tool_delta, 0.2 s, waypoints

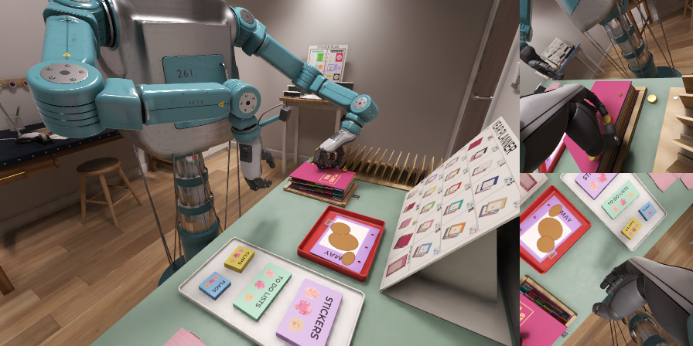R 17 296 605, 42 62 66, -33 79 -52, 30, tips 15 24 125, 21 70 126, 4 69 126. L 222 377 790, 0 100 0, 91 0 41, 8, tips 18 -30 107, 19 -62 108, 6 -44 63. Base. Camera 427, -1 44 90, 100 2 0

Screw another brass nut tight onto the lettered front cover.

R499501501t500500500i500499499m500500500 L501503500499501398508t499506499i499493500m500501508 B500500500
